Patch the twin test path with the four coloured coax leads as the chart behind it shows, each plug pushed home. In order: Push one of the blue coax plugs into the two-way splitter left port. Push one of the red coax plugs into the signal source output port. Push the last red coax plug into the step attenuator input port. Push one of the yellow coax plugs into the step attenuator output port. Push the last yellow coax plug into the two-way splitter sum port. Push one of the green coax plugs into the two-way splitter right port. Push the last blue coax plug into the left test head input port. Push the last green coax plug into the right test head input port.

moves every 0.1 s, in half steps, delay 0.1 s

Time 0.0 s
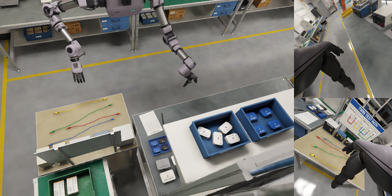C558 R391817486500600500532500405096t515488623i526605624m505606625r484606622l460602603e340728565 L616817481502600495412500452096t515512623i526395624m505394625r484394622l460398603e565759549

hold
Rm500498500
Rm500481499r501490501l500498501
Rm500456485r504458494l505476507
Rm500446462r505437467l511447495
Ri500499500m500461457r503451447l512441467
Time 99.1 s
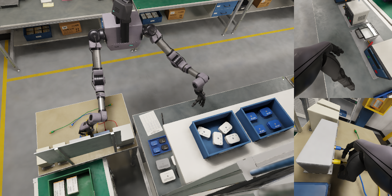C558 R406881385509597476400510501011t515528608i522564609m505543575r489540566l473537560e426820478 L633836439477583450415457468096t515512623i526394624m505394625r484394622l460398603e590803529

R498466506500492500500
R499454514498484498500
R504448522494478496500
R509458531492470495500
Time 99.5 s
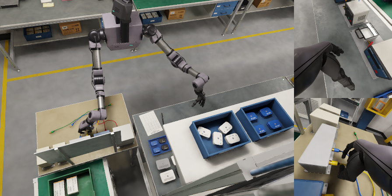C558 R406873387512596475401510492011t515528608i522564609m505543575r489540566l473537560e423827485 L633835439477583450415457469096t515512623i526394624m505394625r484394622l460398603e590803529

R515470537489466493500
R517482541487466491500
R518486543487464489500
R518488545487464487500
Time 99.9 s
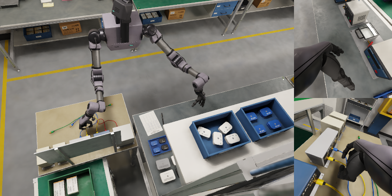C558 R410867395523593471406514468011t515528608i522564609m505543575r489540566l473537560e418837499 L633835439477583450415457469096t515512623i526394624m505394625r484394622l460398603e590803529

R518490543489466487500
R518492545491464487500
R518494545491464489500
R520496549493464491500
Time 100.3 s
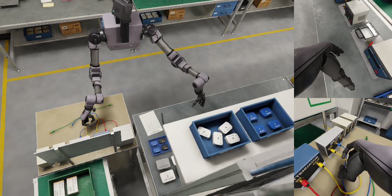C558 R414865404539588472419518443011t515528608i522564609m505543575r489540566l473537560e409842513 L633835439477583450415457468096t515512623i526394624m505394625r484394622l460398603e590803529

R520498549495462490500
R522498550497462492500
R520500551500460494500
R522502550502462498500
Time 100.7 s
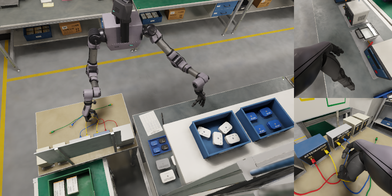C558 R419864415549585481438519424011t515528608i522564609m505543575r489540566l473537560e400843523 L633836439477583450415457468096t515512623i526394624m505394625r484394622l460398603e590803529

R524504552502462502500
R524508554502462504500
R525510556500460506500
R525510558500460506500
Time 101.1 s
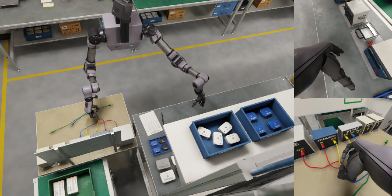C558 R424865427551586496462519410011t515528608i522564609m505543575r489540566l473537560e395843531 L633835439477583450415457468096t515512623i526394624m505394625r484394622l460398603e590803529

R527512558500462506500
R529516562501462508500
R532518568499462508500
R534522573499464508500
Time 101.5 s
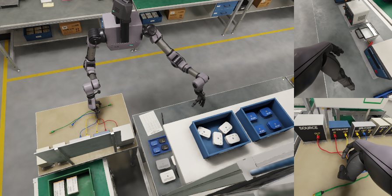C558 R430868441545589510487517402011t515528608i522564609m505543575r489540566l473537560e396844539 L633835439477583450415457468096t515512623i526394624m505394625r484394622l460398603e590803529

R532524574499466508500
R527520558498472506500
R519514539498482504500
R510508519500490502500
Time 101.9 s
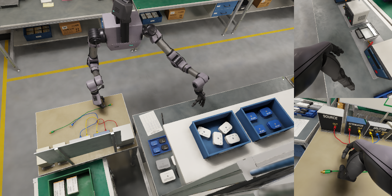C558 R436873455537591517508515401011t515528608i522564609m505543575r489540566l473537560e402845549 L633835439477583450415457468096t515512623i526394624m505394625r484394622l460398603e590803529

R503502508
hold
hold
R500502500
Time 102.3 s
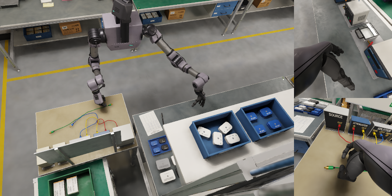C558 R436873456536592518511515402011t515528608i522564609m505543575r489540566l473537560e402845550 L633836439477583450415457468096t515512623i526394624m505394625r484394622l460398603e590803529

R500512500e500510500 L500510500e500510500
R500526500e500528502 L500528500e500528500
R500540500e502540502 L500542500e500540500
R500544500e500544502 L500544500e500544500
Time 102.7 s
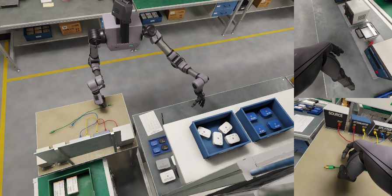C558 R436877456536592518511515402011t515528608i522564609m505543575r489540566l473537560e403850550 L633840439477583450415457468096t515512623i526394624m505394625r484394622l460398603e590808529

R500538500e500540500 L500536500e500540500
R500524500e500528500 L500522500e500526500
hold
hold
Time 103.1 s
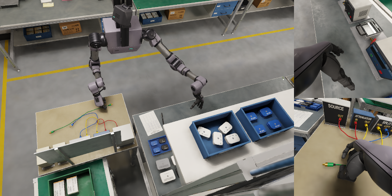C558 R436884456536592518511515402011t515528608i522564609m505543575r489540566l473537560e403855550 L633846439477583449415457468096t515512623i526394624m505394625r484394622l460398603e590814529

hold
hold
R508514503
R514526505 L500502500
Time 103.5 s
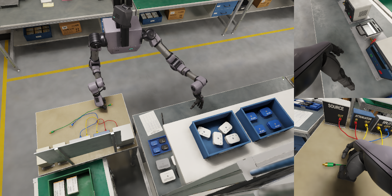C558 R436884456536592518511515402011t515528608i522564609m505543575r489540566l473537560e404855550 L633846439477583450415457468096t515512623i526394624m505394625r484394622l460398603e590814529

R519532509500500498500
R519530509
R515526507
R512522505
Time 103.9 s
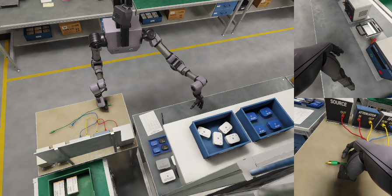C558 R440890458536591518511515402011t515528608i522564609m505543575r489540566l473537560e410856553 L633846439477583450415457468096t515512623i526394624m505394625r484394622l460398603e590814529

R508512503
hold
Ri500501501
hold
